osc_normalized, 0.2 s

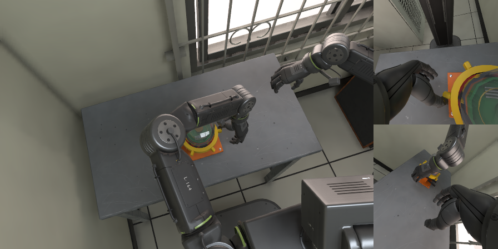R 486 -179 195, 0 0 -100, 17 99 0, 44, tips 12 11 105, 18 68 106, 3 68 105, -10 68 102, -23 70 92. L 429 37 78, 29 43 -86, 75 46 48, 55, tips 12 -6 105, 18 -73 106, 3 -73 105, -11 -74 102, -23 -74 92. Base. Camera 128 219 1044, 37 -5 -93, -29 -96 -6

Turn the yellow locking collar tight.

[0.000, 0.000, 0.000, 0.000, 0.000, 0.000, -0.10, 0.000, 0.000, 0.000, 0.000, 0.000, 0.000, 0.000, 0.000, 0.000, 0.000, 0.000, 0.000, 0.000, 0.000, 0.000, -0.075, 0.030, 0.001, 0.001, -0.007, -0.156, -0.28, 0.000, 0.000, 0.000, 0.000, 0.000, 0.000, 0.000, 0.000, 0.000, 0.000, 0.000, 0.000, 0.000, 0.000, 0.000, 0.000, 0.000, 0.000]
